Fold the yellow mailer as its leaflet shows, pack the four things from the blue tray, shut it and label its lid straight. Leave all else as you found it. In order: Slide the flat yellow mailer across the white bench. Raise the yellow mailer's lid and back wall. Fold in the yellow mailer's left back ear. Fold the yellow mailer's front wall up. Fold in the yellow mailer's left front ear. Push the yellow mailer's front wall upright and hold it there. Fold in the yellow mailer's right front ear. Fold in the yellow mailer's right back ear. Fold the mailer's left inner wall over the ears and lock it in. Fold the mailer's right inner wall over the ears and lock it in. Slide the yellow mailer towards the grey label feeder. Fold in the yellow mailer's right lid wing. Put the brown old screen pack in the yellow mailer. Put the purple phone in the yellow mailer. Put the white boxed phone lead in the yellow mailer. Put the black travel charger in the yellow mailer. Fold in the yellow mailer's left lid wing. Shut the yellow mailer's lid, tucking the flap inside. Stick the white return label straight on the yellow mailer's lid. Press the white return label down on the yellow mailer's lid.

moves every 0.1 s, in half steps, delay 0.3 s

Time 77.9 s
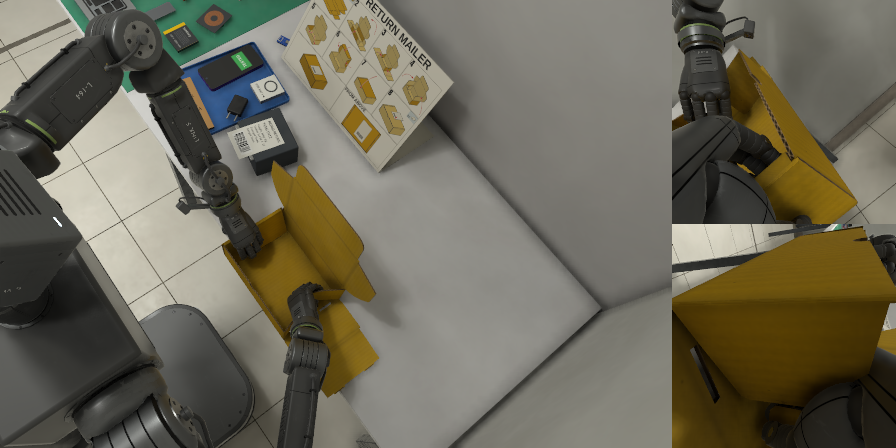C568 R518791318549576542439495579000t514535603i518548606m503546604r489545602l477545592e501736213 L475786346501600498440502580024t513477603i518442604m503440604r490439602l477438592e432684398

L500514500483512489500r500503499
L501512499483510489500t501485495i500506498m500501500r500503499
L501510499484508491500t501486495
L503510497488506492500t501486495i500507498m500502499r500502500
L503508494490504493500
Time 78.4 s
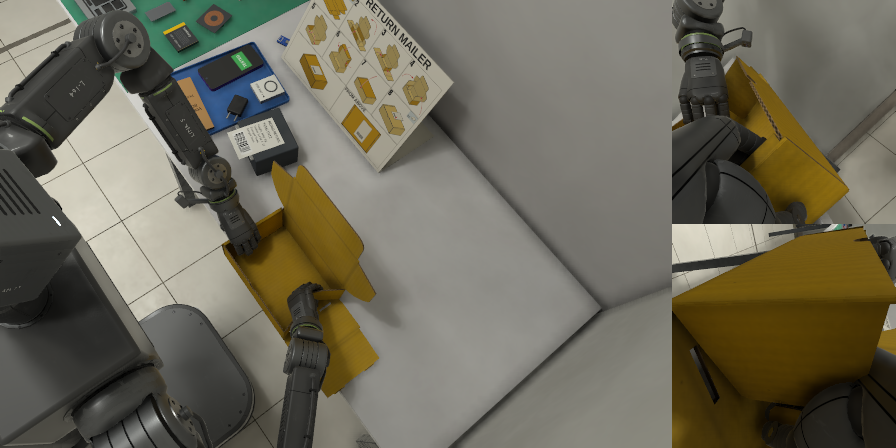C568 R518791318549576542439495579000t514535603i518548605m503546604r489545602l477545592e501736213 L474787348505600492445509583012t514469600i517446604m504444604r490444601l477440592e426688400

L504506493493504496500t501484494i499511497m500505499r500502500l500504500
L504506493494504497500i499511497m500505500r500502500l500505500
hold
L505506491497502497500i500512495r500502500
Lm500503499
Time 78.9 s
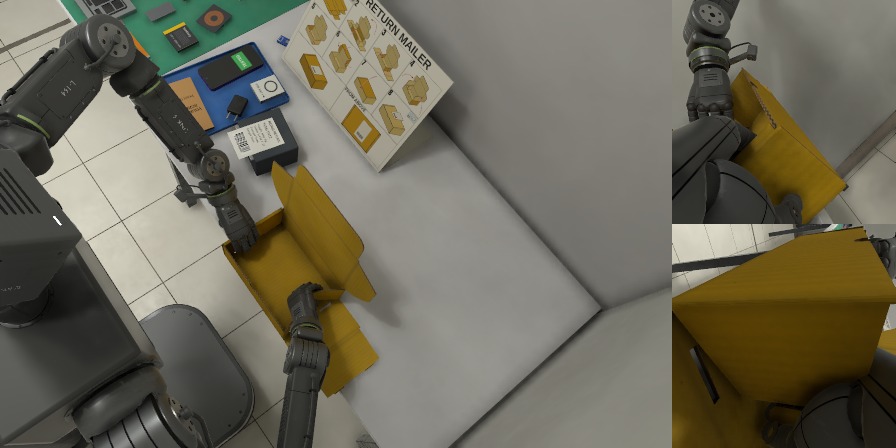C568 R518791318549576542439495579000t514535603i518548605m503546604r489545602l477545592e501736212 L474788349509598485448517584004t514463599i517447604m503447603r490447601l476444592e417695402

Lr500502500
Lt501485494
Lr500502500
hold
Lm500504498r500503499
hold
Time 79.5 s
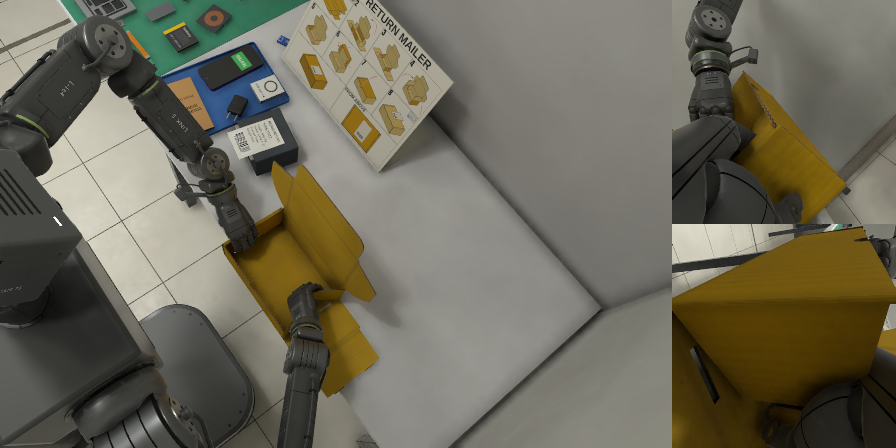C568 R518791318549576542439495579000t514535603i518548606m503546604r489545602l477545592e501736212 L474788349510598484449519584003t515463600i518447604m503448603r489448602l477445592e416695402

Re470520499
Re441536502
Re413550508
Re394558519
Re382560529
Re373558545
Re366552561
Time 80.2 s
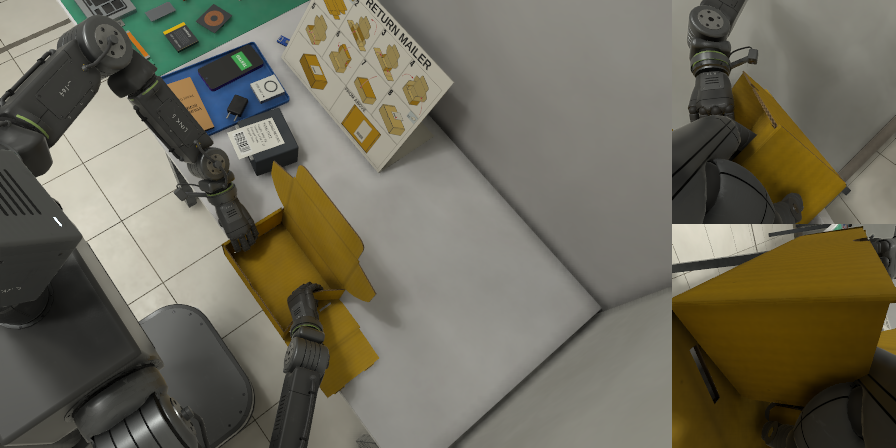C568 R518791318549576542439495579000t514535603i518548606m503546604r489545602l477545592e495740213 L474788349510598484449519584003t515463600i518447604m503448603r489449602l477445592e416695402

Re364546578
Re370536592
Re400524576
R500518497
hold
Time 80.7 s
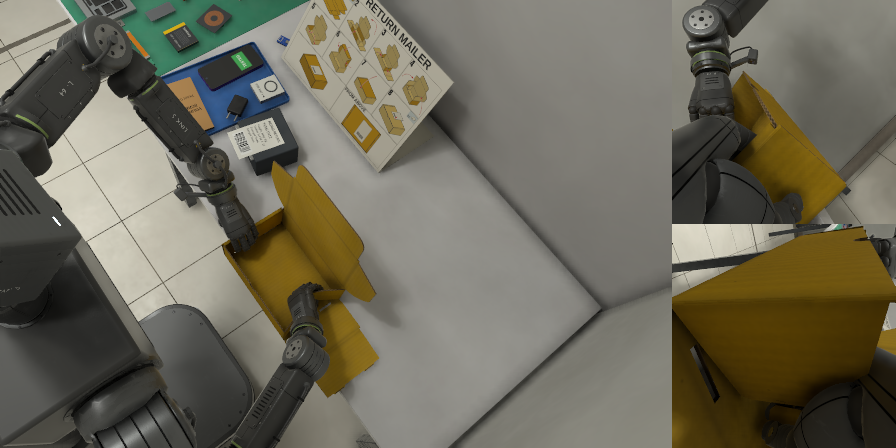C568 R518791318550576543439495579000t514535603i518548606m503546604r489545602l477545592e471751222 L474788349510598484449519584003t515463600i518447604m503448603r489449602l477445592e416695402

hold
hold
hold
R503514491 L508508488499502513500t500488496i499510497m501503499r501502500
R505508486t500505498i500495498e508496477 L510508487501502525500t499493498i499508498m501502500r501501500
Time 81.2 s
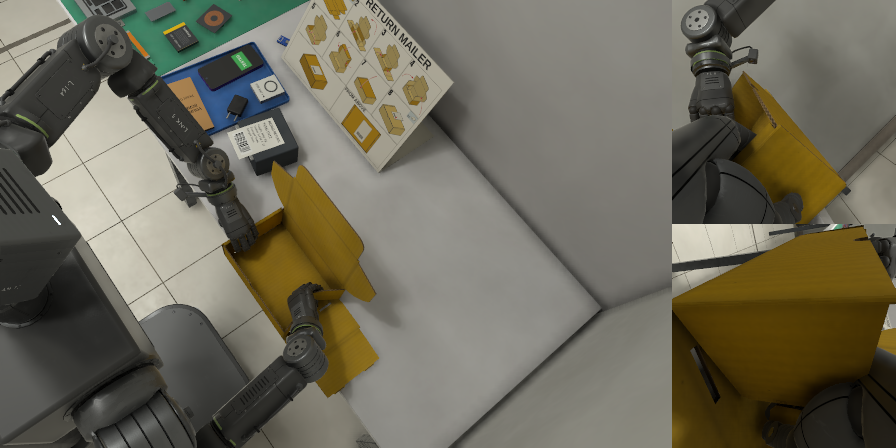C568 R518791318550576542440495580000t514535603i518548606m503546604r489545602l477545592e460754232 L474788349510598484449519584003t515463600i518447604m503448603r489449602l477445592e417695402

R508504480t500502499i500498499e515494467 L511508488502502535500t499496499m500501500
R508498477t500499500i500500499r500501500l500501500e516492463 L511508488503502541500t498498500i500507498
R503482473t499498500i500501500m500501500r500502500l500502500 L510508490503504541500t498499500i500506498m500500499r500501500e577478471
R498464470i500499500r500501500l500501500 L508508491501504540500t498500501i500504499r499500500e567488470
R493448469t499498500i500501500m500502500r500502500l500502500 L505508494501502528500t499497500i500506499m500502500l500503500e543504477
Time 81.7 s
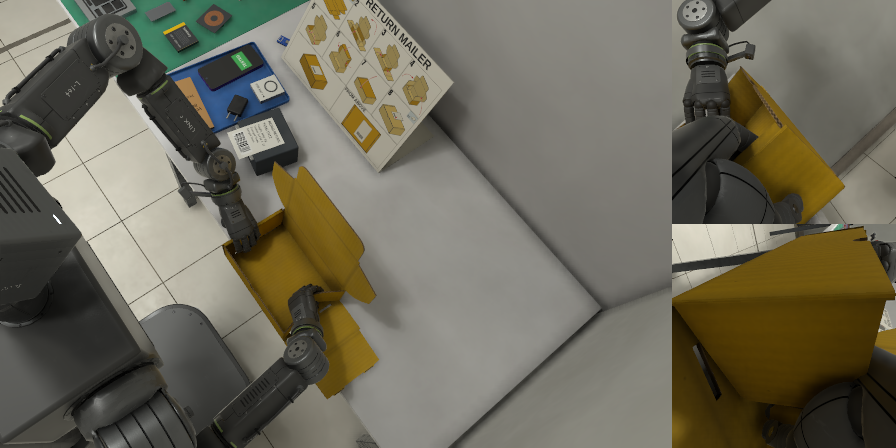C568 R519791317550576542440496580000t515536602i518549606m503546604r489545602l477545592e460754230 L474788349500599484448514585004t514464600i517447604m504447604r490448602l477445592e423692400

R489440468t500497500i500502500m500503500r500503500l500503500 L503510494501502517500i500505499m500501501r500501500e521512487
R486440471t499490501i500509500m500509501r500508500l500512500 L500516494t499496499i500504499e507520493
R482444475t499484502i500513500m500512501r500511500l499516500 L497524494i499504499e500530494
R482446478501500501500t499480502i500517500m500516501r500515501l499516501 L497528494l500501500e496532496
R482448475506504505500t499479501i500517500m500518501r500517501l499519499 L497528494e496532496
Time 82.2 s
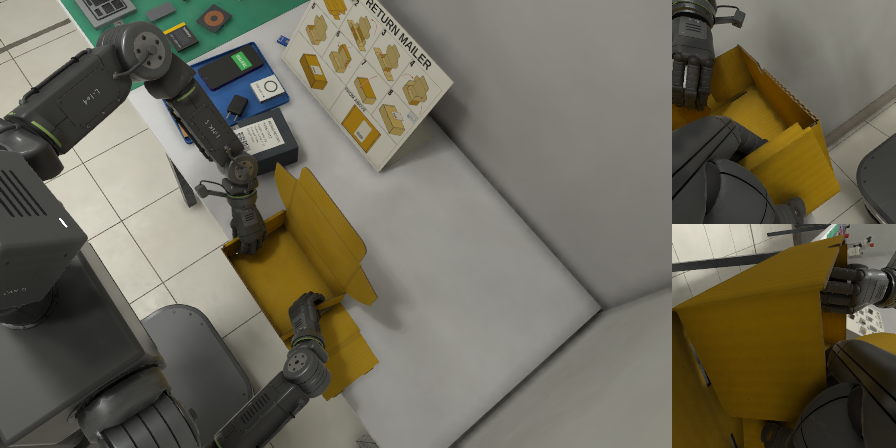C568 R519784311551574544439495579005t514532603i518551605m503548604r489548602l477548592e460752223 L475788348477596486448500585006t514466602i518448604m504448603r489449602l476447592e434689396

R485454469513510515500m500515500l501513499 L497530494t499496499r500501500e493534496
R489460459520516522500r500511499 L497532494e493536496
R493470452526520528500l501502499 Lt499496499e493534496
R498480446529522530500 Lr500501500
R504488443531524532500r500501500 L494524495
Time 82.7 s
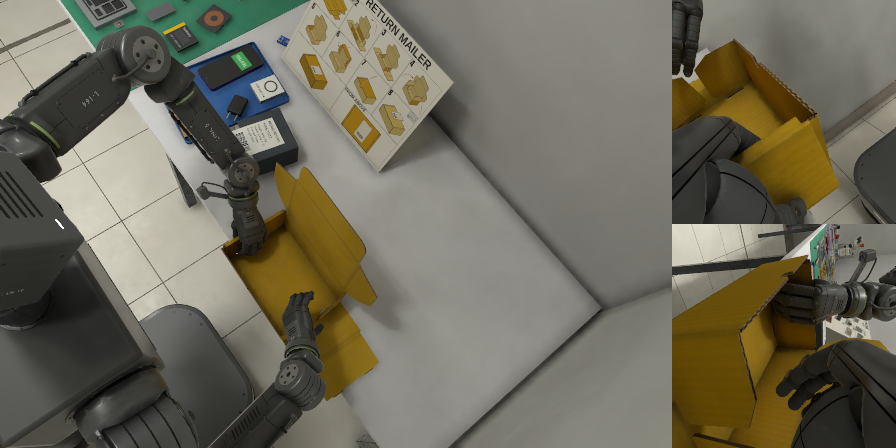C568 R515773305549574545441491580053t512506605i518573606m503572605r489569603l476575592e457749218 L475790348477597487449499586006t515466602i517448604m504448604r490449602l476449592e434691396

R507496440531524532500 L494520495
R508500439531524532500e465474464 L494518495r500501500
R508504439531524532500e468472464
R505510439531524534500e469474468 Le494526497
R504516440531524534500e471474473 Lr500502499
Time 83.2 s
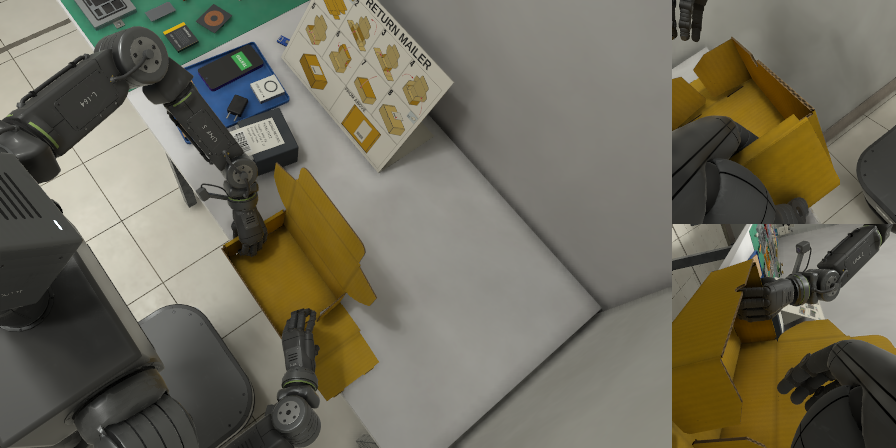C568 R514769295541574553457464583059t512503605i518575606m503575605r489575602l478574592e449746211 L476790348479597489449499586006t516467602i517449604m504448604r490450602l476449592e433692396

R501524443531524532500e471478478
R497530448531524532500e474480481
R494538451531526532500e473486491 Lr500501500
R492544456529526533500e479488494
R490548461529524533500e484490496
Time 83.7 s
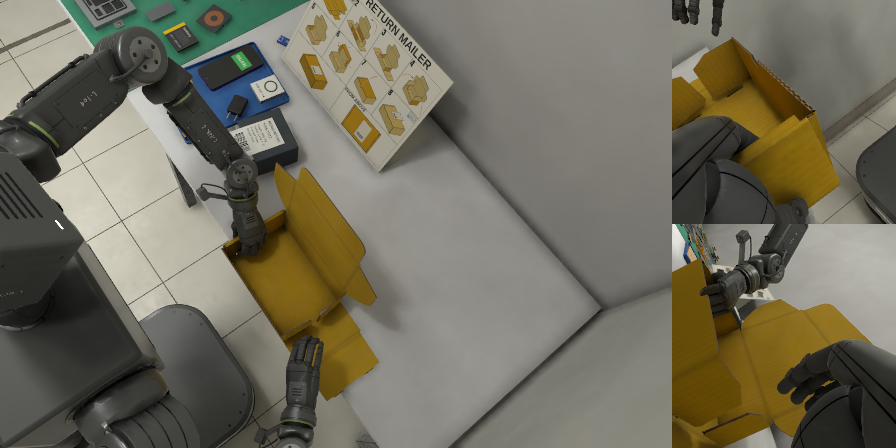C568 R515771283534570563481440578059t512503605i518575606m503575605r489575602l478574592e443741205 L476790348478597488449499586006t516467602i517449604m504448604r490451602l476449592e432693396

R489550465529524533500e485496505
R486552468531524532500e482504519
R486554471531524532500
R488554472529524533500
R488556472529524533500
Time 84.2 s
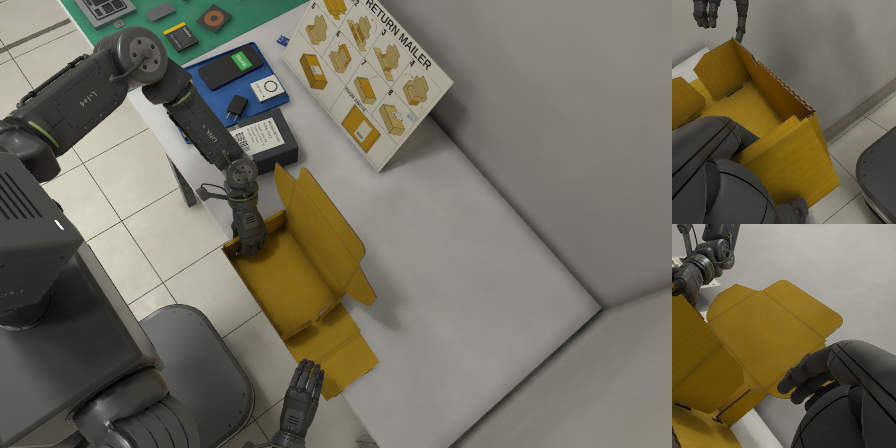C568 R513779274530563571509424564059t512503605i518575606m503575605r489575602l478574592e439738204 L476790348478597488449499586006t516467602i517449604m504448604r489451602l476449592e432693396

R488556475529524533500
R489558479529524533500
R491560483529524533500
R494562489531524532500
R496562496531524532500
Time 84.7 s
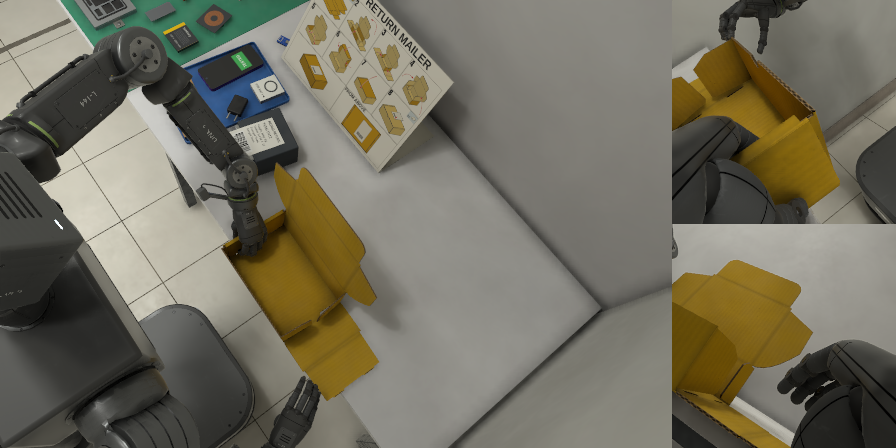C568 R511789268529554579536417543059t512503605i518575606m503575605r489575602l478574592e435741211 L476790348478597488449499586006t515467602i517449604m504448604r489451602l476449592e432693396

R500562503529524533500
R510554515529524533500e524526545
R521546525529524533500
R528530535525520529500
R534516540521516525500e517514532
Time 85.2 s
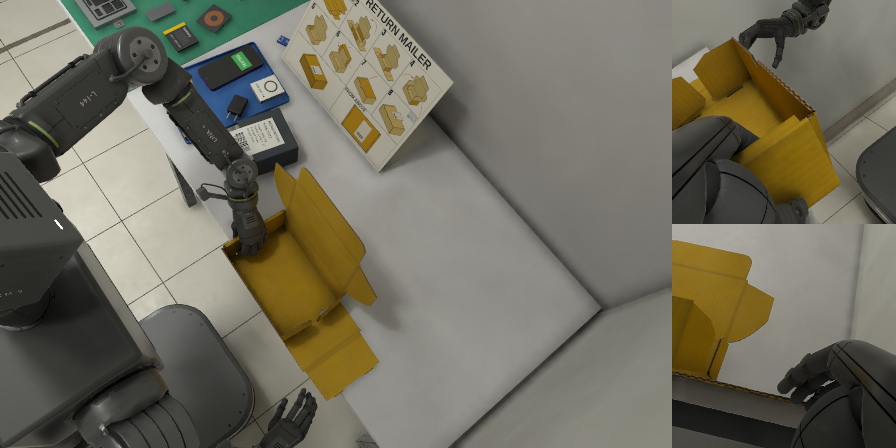C568 R510801266532543585559421517059t512503605i518575606m503575605r489575602l478574592e437746221 L476790348478597488449499586006t515467602i517449604m504448604r489451602l476449592e432693396

R529506539513510515500e513510521
R525502532
R518500522
hold
hold
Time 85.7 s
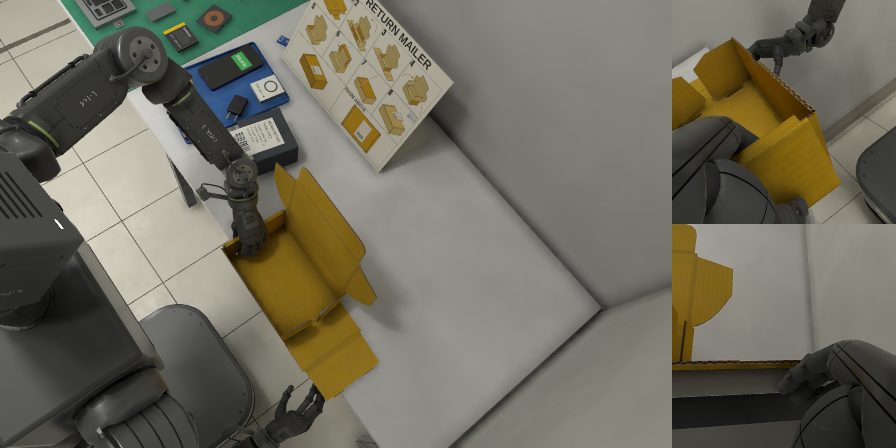C568 R515807272536534587574433496059t512503605i518575606m503575605r489575602l478574592e441750228 L476790348479597488449499586006t515467602i517449604m504448604r489451602l476449592e432693396

hold
hold
L496524496
L497528494
L497532494495502506500
L500536494t499497499i500502499
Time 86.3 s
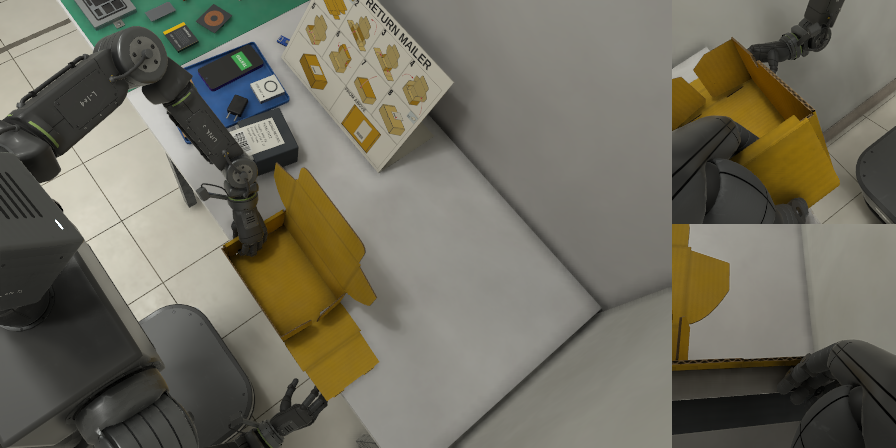C568 R517807275536534587574433495059t512503605i518575606m503575605r489575602l478574592e442751229 L476790348479597488449499586006t515467602i517449604m504448604r489451602l476449592e432693396

L500536494495498506500t499499500i500501500
L497536494493494507500t499500500i500499500m500499500r500499500l500499500
L497534494493492510500t499501500i500498500m500498500r500498500l500498500
L494532495492492512500t499501500i500497500m500497500r500497500l500497500
L503502503499502501500t499498499i500501500m500501500r500500501l501500500
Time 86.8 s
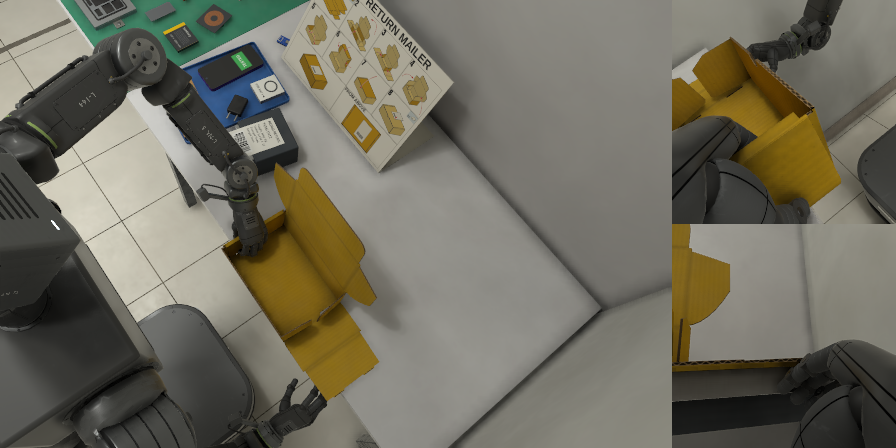C568 R516806275536534587574433495059t512503605i518575606m503575605r489575602l478574592e442751229 L476791348480597489449499586007t517468602i517449604m504448604r490451602l476449592e433693396

Lt499497499r500501500l501501500
Lt498496499
hold
Lt499496499
Lt499498499i500501500m500499500r500499500l500499500
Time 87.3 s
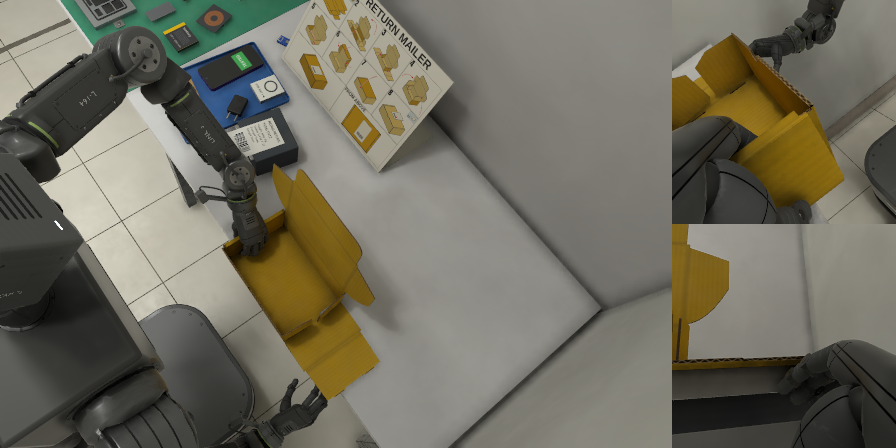C568 R517807275536534587574433495059t512503605i518575606m503575605r489575602l478574592e442751229 L477791349483598491448499585009t517469602i517448604m504447604r490450603l475448592e432692397

R501480496493494493500 L498506493495500506500
R505452489485488483500 L498508493492500509500t497503502i500498501m500498502r500496500l501496500
R508434486478480477500 L498512493489502512500t496506502m500499501
R510426490474474472500 L498514493488502513500t496506502
R507426498472470471500e498474432 L498516493488502513500t499504501
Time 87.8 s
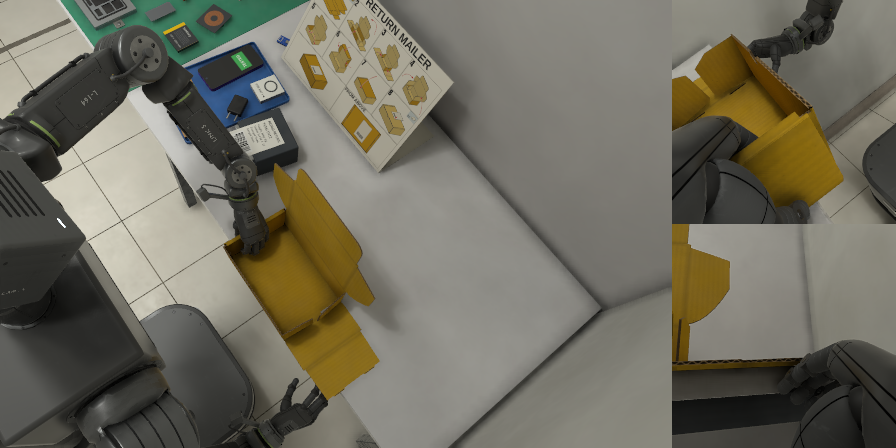C568 R517806275536534587574433496059t512503605i518575606m503575605r489575602l478574592e442750229 L477791349482598490448499586009t516469602i517448605m504447604r489449602l476448592e432692396

R504428504471468470500e505474431
R502430510472468468500e509474432 Lt501500500
R499432516472468468500e514474436
R495436523472468468500i500502499e517474439
R494438527471468470500
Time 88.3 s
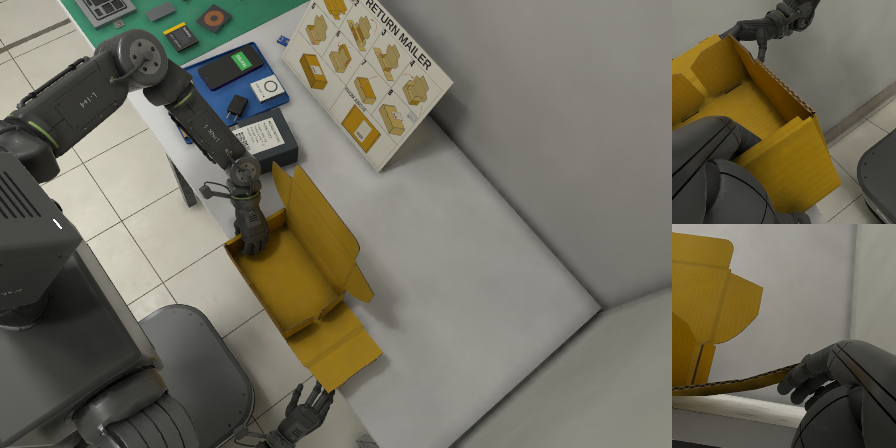C568 R518791273527545585558422523059t512503605i518574606m503575605r489575602l478574592e440745214 L477790349478597486449500586017t512475605i517446605m504447605r489446602l477444592e432694396

R488440536471464473500
R480438547472462477500
R473442557474458481500i500502500
R467448567477456484500
R467458570477454487500i500503500e595474452
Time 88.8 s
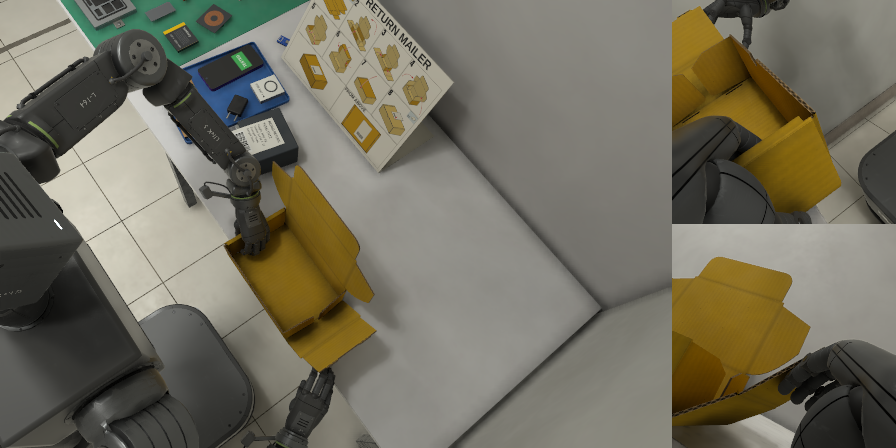C568 R517780277520556581535419547059t512503605i517574605m503575605r489575602l478574592e443740205 L477790349478597486448501586016t512475605i517446605m504447605r489446602l477444592e432694396

R467468570476454488500e611474461
R474480563474454489500i501502500e624474471
R479490554474454489500e628474483
R484498546473456491500
R490506540471456492500
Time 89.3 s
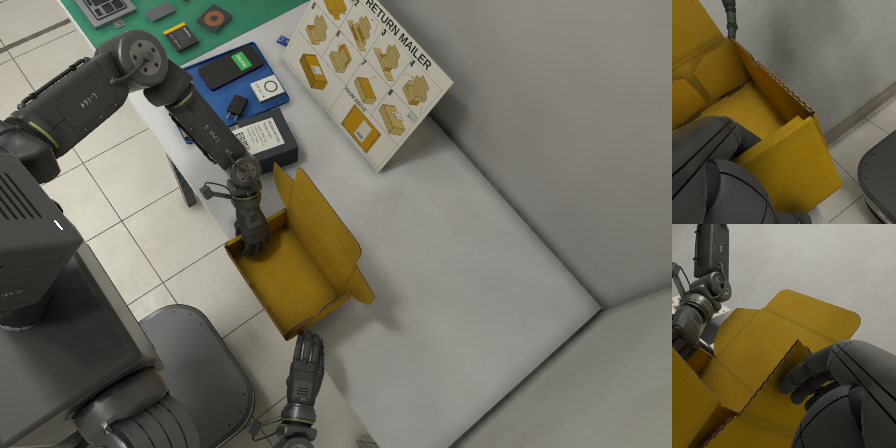C568 R510771289504568573509427567059t512503605i517575605m503575605r489575602l478574592e458735194 L477790349478597487449500586016t512475605i517446605m504447605r489446602l477444592e432694396

R493512537470456494500
R495518534470456494500
R498520531467458491500t500501500i501501500
R499520530464462488500t501500500m500499500r500499500
R498520528461466486500t500502500i500497500
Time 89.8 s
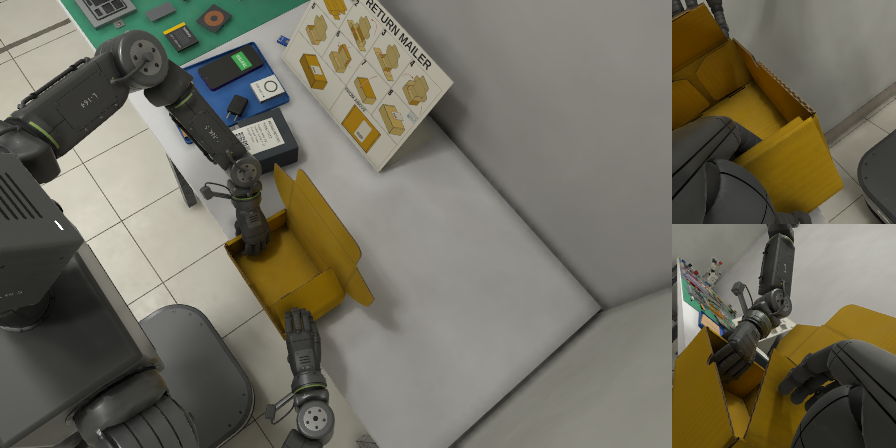C568 R506771298488580558482440578059t512503605i517574605m503575605r489575602l478574592e483731194 L477790349478597487449500586016t512475605i517446605m504447605r489446602l477444592e432694396

R499520527460470481500t500501500i500498500r500499500l499501500
R498524526460472479500t500502500i500497500m500499500
R498528523460476479500t500501500m500499501r500498500
R499534518463482478500r500497500l500498500
R500536514470488480500t500508500i500495500m500498500r500494500l500495500
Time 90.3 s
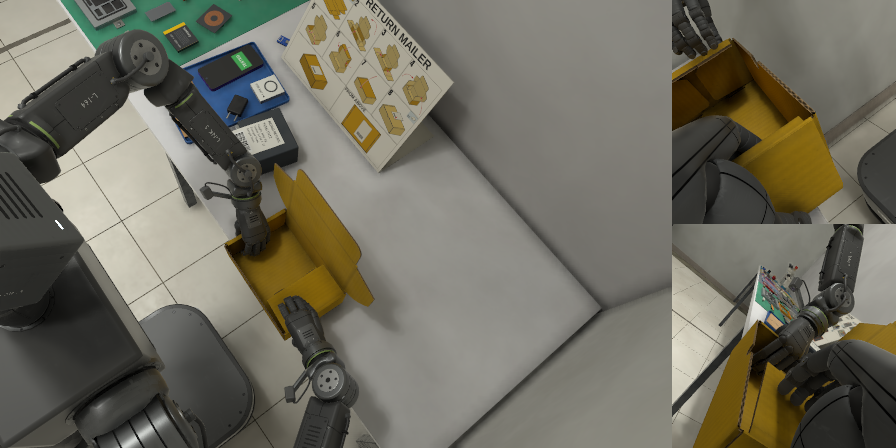C568 R505775303482592534457462582057t513504605i518573605m503574605r489575602l477574592e500729203 L477790349478597487449500586016t512475605i517446605m504447605r489446602l477444592e433694396

R502534510477492484500t501517499i500490500m500495500
R503528506483494486500t501513499i500493500m500496500r500496500l500497500
R504528501487496490500t500506500i500498500m500499500
R504528501491496495500t499506500i499498500l500499500
R506526500494498497500t499511499i499493500m500495500r500497500l500497500
